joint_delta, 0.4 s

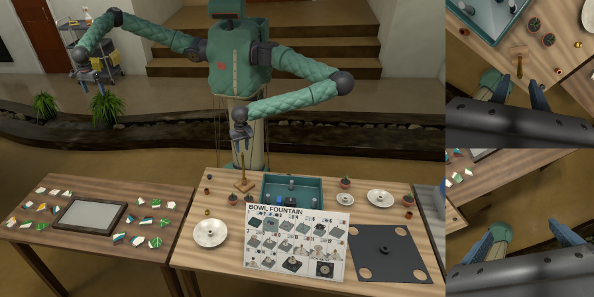R joints -23 119 23 100 115 -83 20, 700 -578 542, 0 0 -100, 0 -100 0, 110. L joints 93 58 -102 121 -94 81 103, 654 253 280, 0 0 -100, 64 -77 0, 38. Torso joints 814. Base. Camera 1816 702 1263, -71 -34 -62, -37 92 -9

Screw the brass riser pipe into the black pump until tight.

R500500500499500500499500 L494498498498495496500500 B500500500
